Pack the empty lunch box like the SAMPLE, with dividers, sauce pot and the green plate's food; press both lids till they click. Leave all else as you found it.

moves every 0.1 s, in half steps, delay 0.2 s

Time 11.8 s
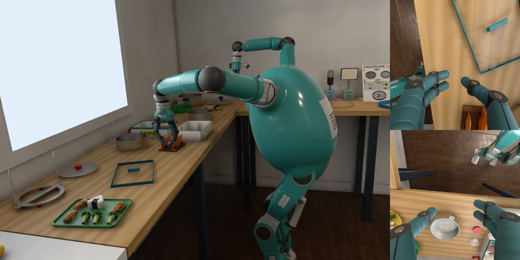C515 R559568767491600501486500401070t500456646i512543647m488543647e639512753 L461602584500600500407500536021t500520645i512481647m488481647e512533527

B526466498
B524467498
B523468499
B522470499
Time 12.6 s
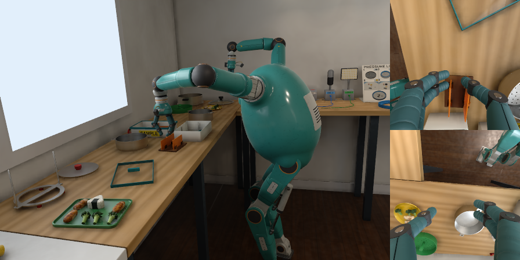C515 R555569802491600501485500401070t500456646i512543647m488543647e634512789 L456602620500600500407500537021t500520645i512481647m488481647e506533563

B514481499
B512483499
B510485499
B508489499
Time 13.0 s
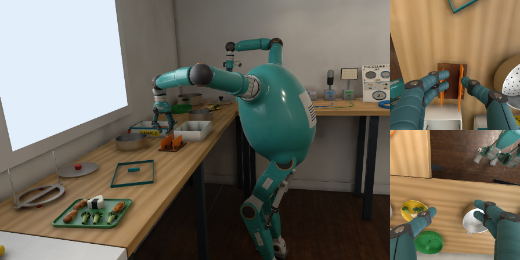C515 R554569813491600501485500401070t500456646i512543647m488543647e633512800 L454602632500600500407500537021t500520645i512481647m488481647e503533575

B507491500
B505494500
B503497500
hold
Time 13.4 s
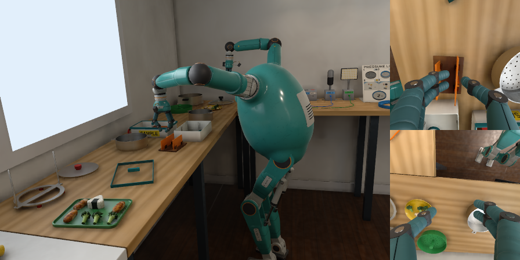C515 R553568819491600501485500401070t500456646i512543647m488543647e632512807 L453602638500600500407500537021t500520645i512481647m488481647e502533582

hold
hold
hold
hold
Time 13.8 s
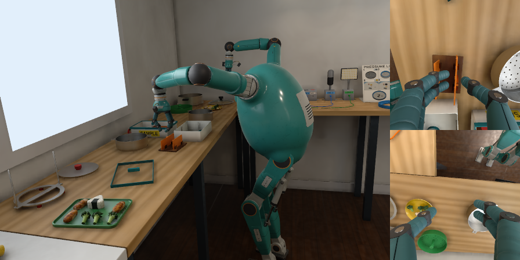C515 R553568819491600501485500401070t500456646i512543647m488543647e632512808 L453602638500600500407500537021t500520645i512481647m488481647e502533583

L500516507
L500532514
L500536514500502500500
L500532507
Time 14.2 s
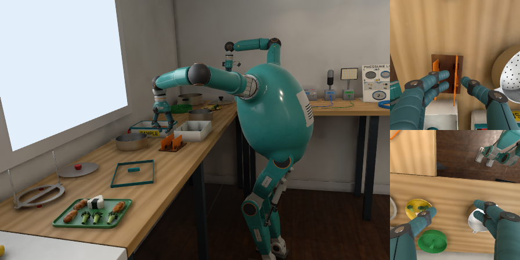C515 R553568819491600501485500401070t500456646i512543647m488543647e632512808 L453604639500600500407500537021t500520645i512481647m488481647e502533583

L500532504
L501532502
L500528500
L499522498
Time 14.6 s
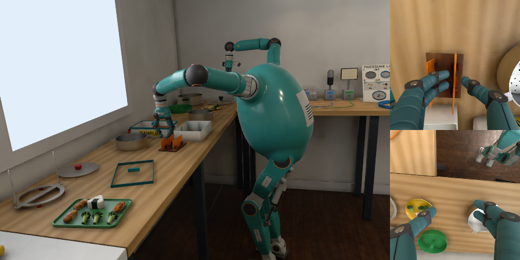C515 R553568820491600501485500401070t500456646i512543647m488543647e632512808 L453612641500600500408500538021t500520645i512481647m488481647e499534585

L500514500
hold
hold
Lt500496500i500504500m500504500
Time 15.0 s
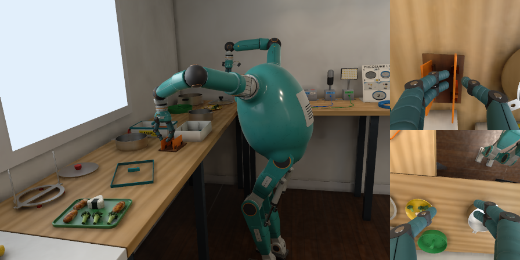C515 R553568820491600501485500401070t500456646i512543647m488543647e632512808 L453616641500600500408500538021t500520645i512481647m488481647e498535586

Li500505500m500505500
Lt500496500i500505500m500505500
Lt500496500i500505500m500505500
Lt500496500i500505500m500505500
Lt500496500i500505500m500505500
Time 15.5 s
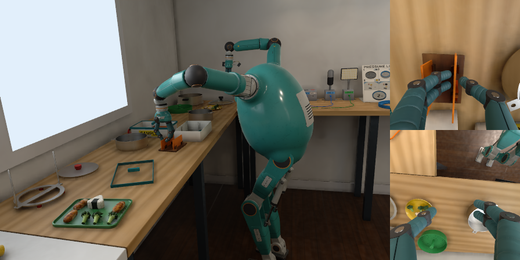C515 R553568820491600501485500401070t500456646i512543647m488543647e632512808 L453615641500600500408500538013t500516645i512486647m488486647e498535586

Lt500496500i500505500m500505500
Lt500496500i500505500m500505500
Lt500496500i500505500m500505500
Lt500498499i500503499m500502499
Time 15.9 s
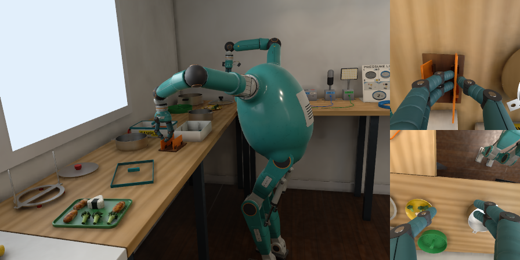C515 R553568820491600501485500401070t500456646i512543647m488543647e632512808 L453615641500600500408500538003t500511645i512491647m488491647e498535586

Lt500492496i500507496m500506496
Lt500486493i500511494m500511494
Lt500485492i500511494m500512494
Lt500485493i500511495
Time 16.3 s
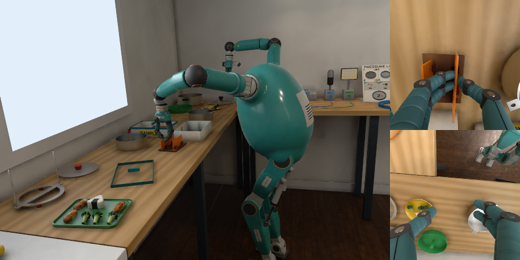C515 R553568820491600501485500401070t500456646i512543647m488543647e632512808 L453615641500600500408500538000t500510645i512493647m488493646e498535586

hold
hold
L500480500
L500456500
